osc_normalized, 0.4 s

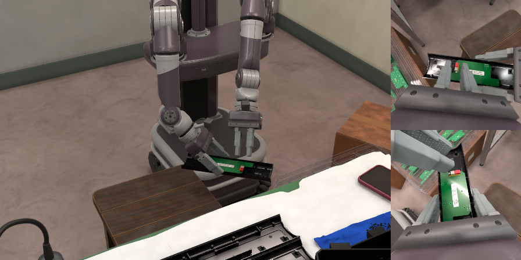R 510 -241 525, 50 51 -70, 72 -69 1, 71. L 551 -187 573, 51 -37 -78, -70 -71 -12, 24. Camera 1667 -945 1547, -74 39 -55, 48 88 -2

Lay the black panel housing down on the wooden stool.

[-0.015, -0.309, -0.080, -0.009, -0.004, -0.085, -0.30, -0.276, 0.301, 0.143, 0.000, 0.000, 0.000, 0.49]
